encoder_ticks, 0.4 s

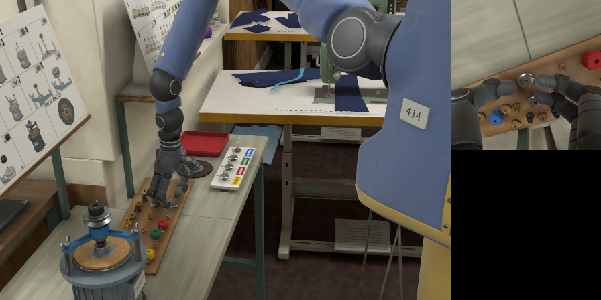R joints 24 113 -77 120 -35 -8 81, 252 -765 35, 1 -7 -100, 96 29 -1, 27, tips 0 -26 159, 15 24 160, -15 24 160. Torso joints 745. Base. Camera 1063 538 936, -55 -71 -44, -78 63 -4
2316,3337,1171,3417,1649,1961,2974,27,0,-26,159,15,24,160,-15,24,160,745,0,0,2048

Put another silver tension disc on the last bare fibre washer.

2312,3322,1164,3408,1657,1951,2972,28,0,-26,159,15,24,160,-15,23,160,745,0,0,2048
